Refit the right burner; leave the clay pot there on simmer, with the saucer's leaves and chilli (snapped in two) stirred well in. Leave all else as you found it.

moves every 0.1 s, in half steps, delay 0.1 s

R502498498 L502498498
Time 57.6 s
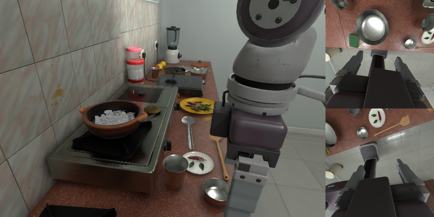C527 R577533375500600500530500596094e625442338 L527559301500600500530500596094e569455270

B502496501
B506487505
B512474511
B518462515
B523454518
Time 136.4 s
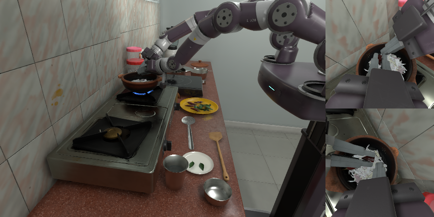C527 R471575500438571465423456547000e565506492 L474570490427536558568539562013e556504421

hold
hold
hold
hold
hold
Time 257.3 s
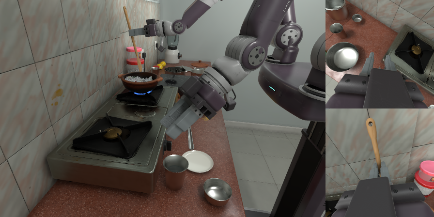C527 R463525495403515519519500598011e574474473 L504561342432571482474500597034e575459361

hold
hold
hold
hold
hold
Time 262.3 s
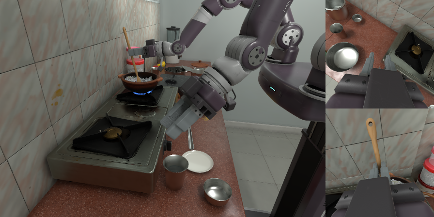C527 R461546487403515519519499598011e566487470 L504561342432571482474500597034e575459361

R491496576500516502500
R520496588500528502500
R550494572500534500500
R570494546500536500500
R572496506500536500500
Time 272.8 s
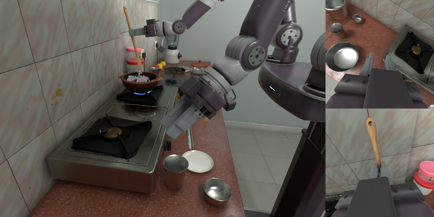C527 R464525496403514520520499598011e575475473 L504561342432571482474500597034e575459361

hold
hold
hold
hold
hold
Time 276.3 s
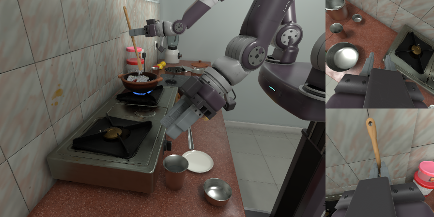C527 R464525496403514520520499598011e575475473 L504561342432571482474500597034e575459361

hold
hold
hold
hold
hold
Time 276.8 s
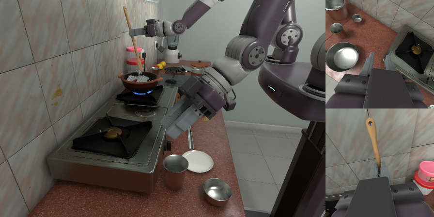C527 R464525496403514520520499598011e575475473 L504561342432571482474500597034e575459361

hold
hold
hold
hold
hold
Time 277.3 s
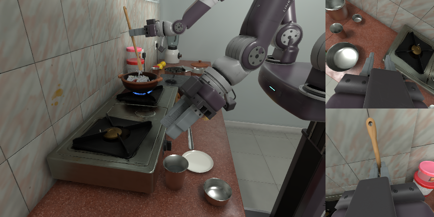C527 R464525496403514520520499598011e575475473 L504561342432571482474500597034e575459361

hold
hold
hold
hold
hold
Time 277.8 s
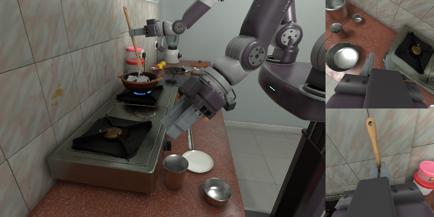C527 R464525496403514520520499598011e575475473 L504561342432571482474500597034e575459361

hold
hold
hold
hold
hold
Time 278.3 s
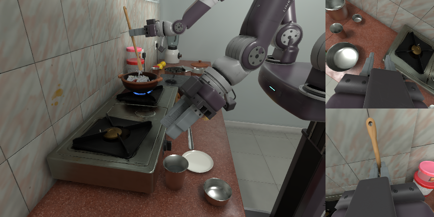C527 R464525496403514520520499598011e575475473 L504561342432571482474500597034e575459361

hold
hold
hold
hold
hold
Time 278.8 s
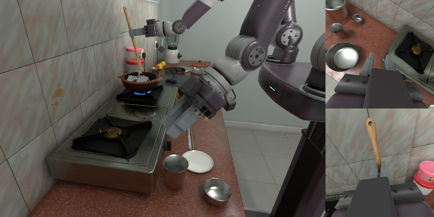C527 R464525496403514520520499598011e575475473 L504561342432571482474500597034e575459361

hold
hold
hold
hold
hold
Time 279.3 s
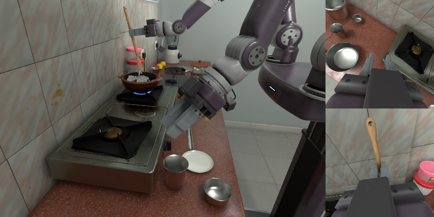C527 R464525496403514520520499598011e575475473 L504561342432571482474500597034e575459361

hold
hold
hold
hold
hold
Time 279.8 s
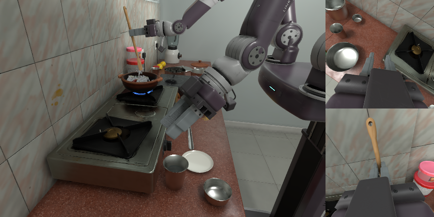C527 R464525496403514520520499598011e575475473 L504561342432571482474500597034e575459361

hold
hold
hold
hold
hold
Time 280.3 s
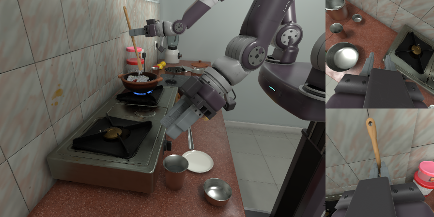C527 R464525496403514520520499598011e575475473 L504561342432571482474500597034e575459361

hold
hold
hold
hold
hold
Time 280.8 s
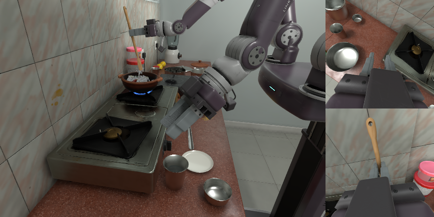C527 R464525496403514520520499598011e575475473 L504561342432571482474500597034e575459361

hold
hold
hold
hold
hold
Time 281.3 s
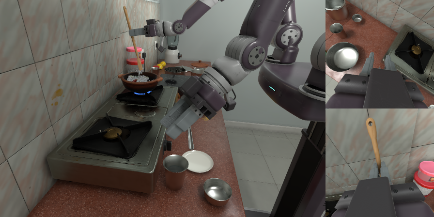C527 R464525496403514520520499598011e575475473 L504561342432571482474500597034e575459361

hold
hold
hold
hold
hold
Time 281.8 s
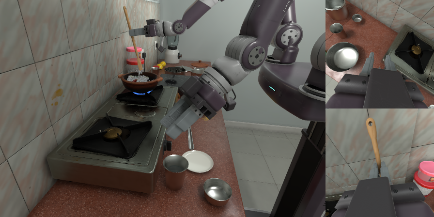C527 R464525496403514520520499598011e575475473 L504561342432571482474500597034e575459361

hold
hold
hold
hold
hold
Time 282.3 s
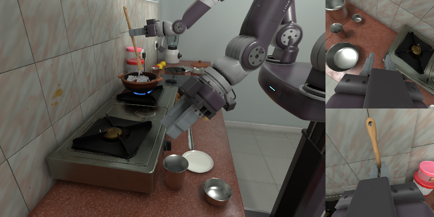C527 R464525496403514520520499598011e575475473 L504561342432571482474500597034e575459361

hold
hold
hold
Re492492503 Le500500500
hold
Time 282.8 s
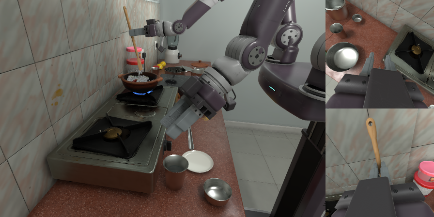C527 R464525496403514520520499598011e575475473 L504561342432571482474500597034e575459361

hold
hold
hold
hold
hold
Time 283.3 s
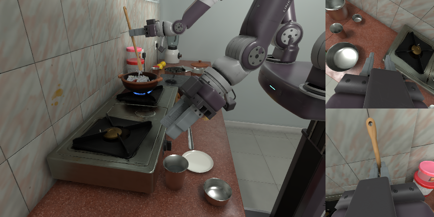C527 R464525496403514520520499598011e574473473 L504561342432571482474500597034e576459361

R512502486499496490500
R523510469503492476500
R543518450508488461500
R564526432511482449500
R582532421516476442500
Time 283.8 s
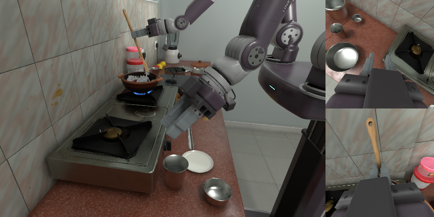C527 R468527490406529515514494599011e578468471 L504561342432571482474500597034e576459361

R587534415517472440500
R570528431513476451500
R549518450511482465500
R540518457508484473500
R540518457506482475500
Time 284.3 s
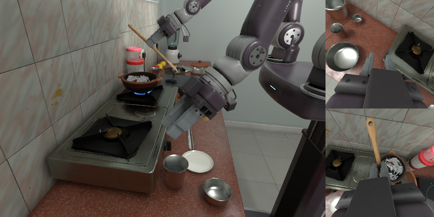C527 R486535471425566505488480597011e588457465 L504561342432571482474500597034e575459361

R551518451508476471500
R572522433512468459500
R588526421515460450500
R590528418515456448500
R588528419515454450500
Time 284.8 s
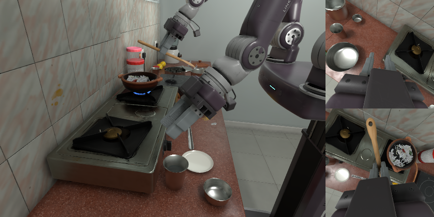C527 R502541456450587497458479588011e590454461 L504561342432571482474500597034e575459361

R588528423513452449500
R585534427513454451500
R580546433512456457500
R574560436508462469500
R570576435502470484500
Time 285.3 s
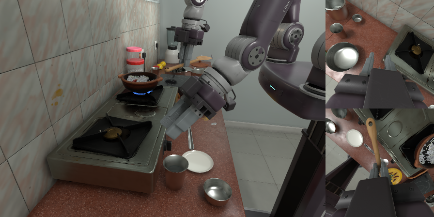C527 R524550436493600499421495560011e586456452 L504561342432571482474500597034e575459361

R566588435499474494500
R565590437498474500500
R565590437500474500500
R566588435500474500500
R564592434496476499500
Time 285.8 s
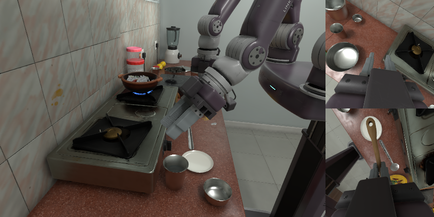C527 R541573419500600501407500538011e583464440 L504561342432571482474500597034e575459361

R561598438494476501500
R558604444492476503500
R551612451492478503500
R542618459492484501500
R530624470490488501500
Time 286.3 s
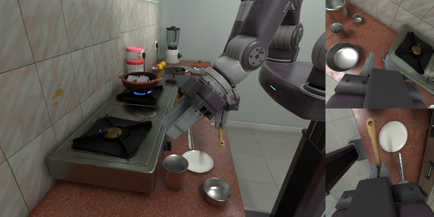C527 R556600402500600497401500517011e581480424 L504561342432571482474500597034e575459361

R517608480490492501500
R509568493
R504536501
R504526501500500502500
R504526501
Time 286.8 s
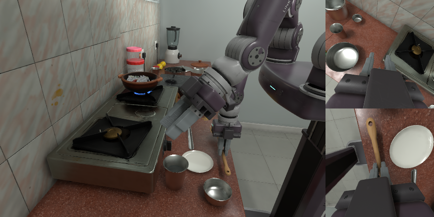C527 R560623398500600492401501511011e578499418 L504561342432571482474500597034e575459361

R502526500
R500520500
R502508502
R502502500498500500523
hold
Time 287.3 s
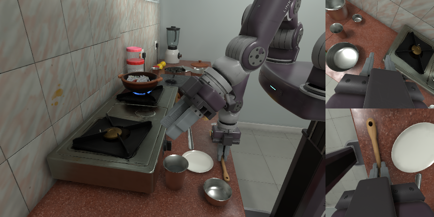C527 R560629398500600493401501511011e577504416 L504561342432571482474500597034e575459361

hold
hold
hold
hold
hold
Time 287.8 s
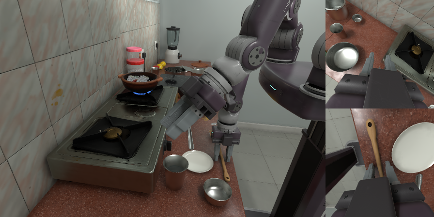C527 R560629398500600492401501511034e577505417 L504561342432571482474500597034e575459361

R502498502
R501498504
hold
R502498502
hold
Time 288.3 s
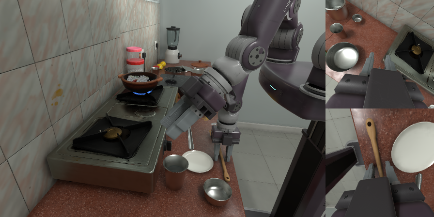C527 R560629398500600492401501511034e577505417 L504561342432571482474500597034e575459361

hold
hold
hold
hold
hold
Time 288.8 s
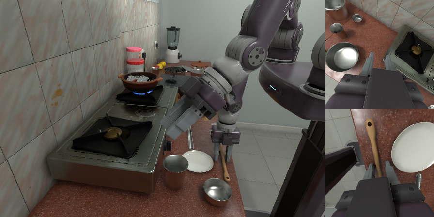C527 R560629398500600492401501511034e577505417 L504561342432571482474500597034e575459361

hold
hold
hold
R502476502
R502452502
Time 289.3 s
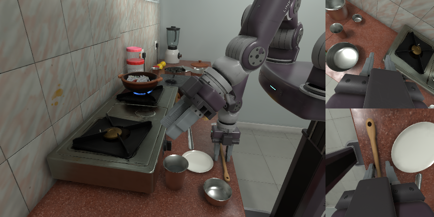C527 R560629398500600492401501511034e577505417 L504561342432571482474500597034e575459361

R502438502
R504436503
R504444503
R502456502
R502474502
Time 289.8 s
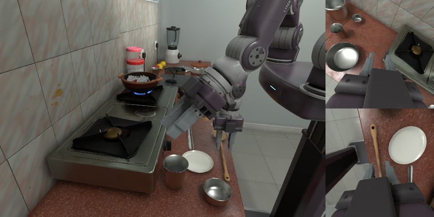C527 R560616398500600492401501511034e579492419 L504561342432571482474500597034e575459361

R502490500
hold
hold
hold
hold
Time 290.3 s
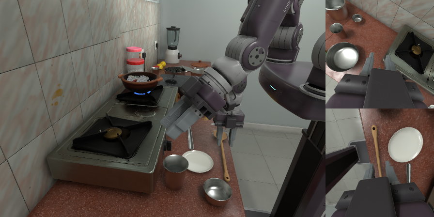C527 R560612398500600492401501511034e580489420 L504561342432571482474500597034e575459361

hold
R502498500
hold
hold
hold
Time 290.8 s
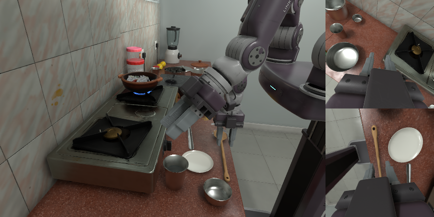C527 R560611398500600492401501511034e580489420 L504561342432571482474500597034e575459361

hold
hold
hold
hold
hold
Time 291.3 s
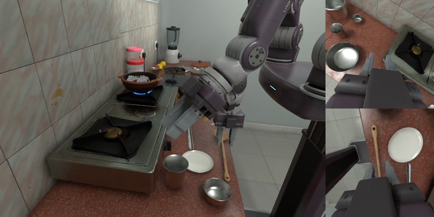C527 R560611398500600492401501511034e580489420 L504561342432571482474500597034e575459361

hold
hold
hold
hold
hold
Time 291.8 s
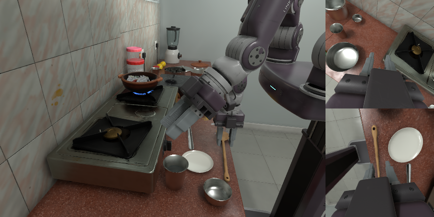C527 R560611398500600492401501511034e580489420 L504561342432571482474500597034e575459361

hold
hold
hold
hold
hold
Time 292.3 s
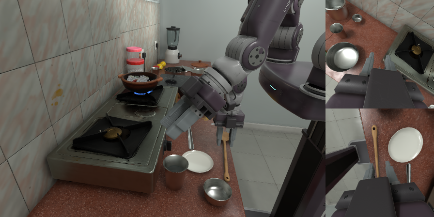C527 R560611398500600492401501511034e580489420 L504561342432571482474500597034e575459361

hold
hold
hold
hold
hold
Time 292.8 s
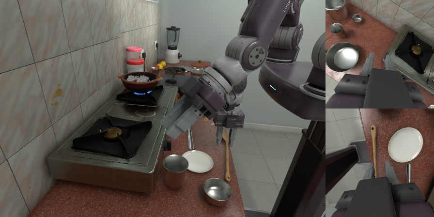C527 R560611398500600492401501511034e580489420 L504561342432571482474500597034e575459361

hold
hold
hold
hold
hold
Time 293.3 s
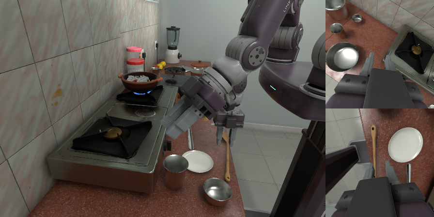C527 R560611398500600492401501511034e580489420 L504561342432571482474500597034e575459361

hold
hold
hold
hold
hold
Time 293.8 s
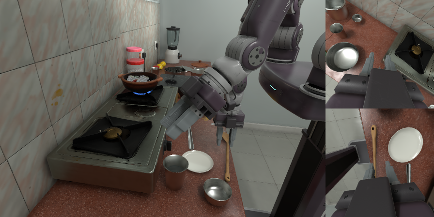C527 R560611398500600492401501511034e580489420 L504561342432571482474500597034e575459361

hold
hold
hold
hold
hold
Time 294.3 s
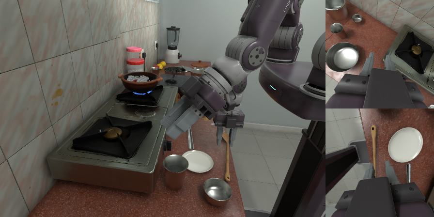C527 R560611398500600492401501511034e580489420 L504561342432571482474500597034e575459361

hold
hold
hold
hold
hold
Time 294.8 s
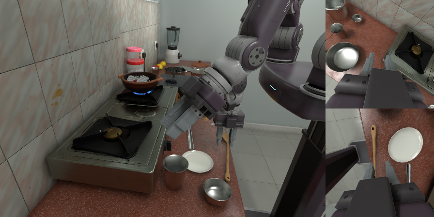C527 R560611398500600492401501511034e580489420 L504561342432571482474500597034e575459361

hold
hold
hold
hold
hold
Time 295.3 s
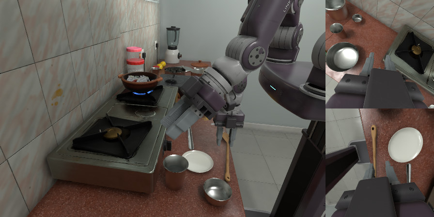C527 R560611398500600492401501511034e580489420 L504561342432571482474500597034e575459361

hold
hold
hold
hold
hold
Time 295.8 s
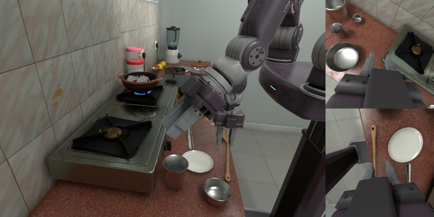C527 R560611398500600492401501511034e580489420 L504561342432571482474500597034e575459361

hold
hold
hold
hold
hold
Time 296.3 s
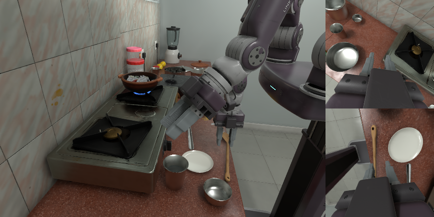C527 R560611398500600492401501511034e580489420 L504561342432571482474500597034e575459361

hold
hold
hold
hold
hold
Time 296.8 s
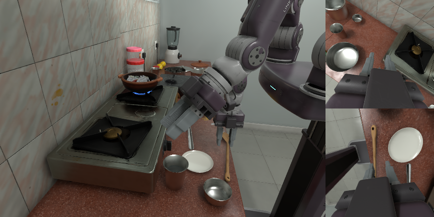C527 R560611398500600492401501511034e580489420 L504561342432571482474500597034e575459361

hold
hold
hold
hold
hold
